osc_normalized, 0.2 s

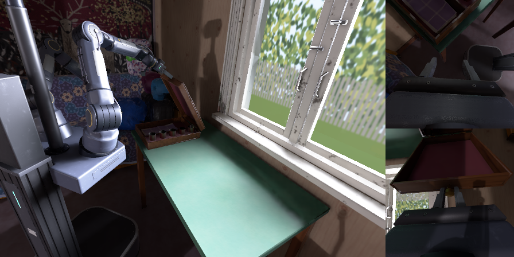R 611 -215 415, 62 -51 -60, 63 77 0, 22. L 484 119 134, 1 -57 -82, -100 -2 0, 64. Base. Camera -489 -783 669, 84 30 -45, 36 -93 6

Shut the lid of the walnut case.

[-0.107, 0.086, -0.072, 0.041, 0.048, -0.001, 0.99, 0.000, 0.000, 0.000, 0.000, 0.000, 0.000, -0.16, 0.000, 0.000, 0.000]
